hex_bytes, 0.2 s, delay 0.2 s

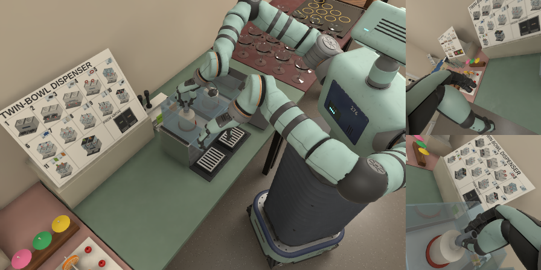R -55 738 728, -2 100 -2, -99 -2 13, 9, tips 12 28 104, 20 49 105, 5 50 105. L 41 645 489, -1 100 0, 95 1 32, 65, tips 13 0 105, 20 -78 106, 6 -78 105. Base. Camera 1807, 1 78 62, 100 -1 0

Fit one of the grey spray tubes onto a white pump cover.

808800818800800800FFF800800800800800800800800800800800800800800800312800800800800800800800800800800800800
